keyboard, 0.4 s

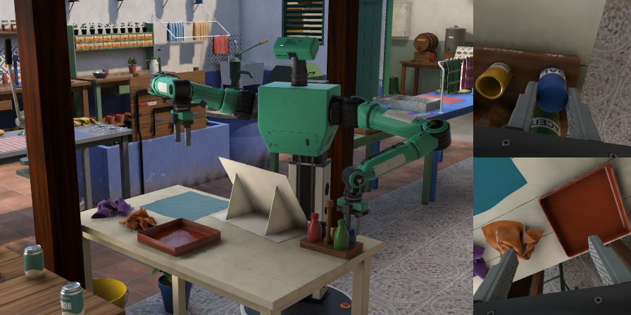R -218 510 2376, 1 100 1, 52 0 -85, 79. L 427 812 2156, 1 100 0, 72 0 -69, 32. Base. Camera 887, 0 24 97, 100 1 0

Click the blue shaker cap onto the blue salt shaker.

L> f4 x10
